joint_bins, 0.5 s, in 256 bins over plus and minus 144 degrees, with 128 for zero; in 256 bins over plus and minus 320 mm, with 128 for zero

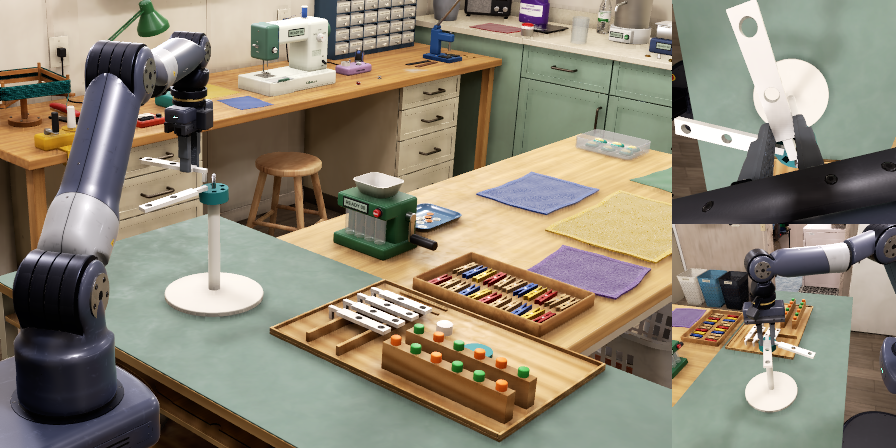R joints -31 48 41 0 91 -79, 562 305 274, -1 0 -100, 94 34 -1, 22. Torso joints 581. Base. Camera -689 -1161 869, 71 61 -35, 66 -75 4

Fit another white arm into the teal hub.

128 127 130 128 126 127 0 128 128 128 128
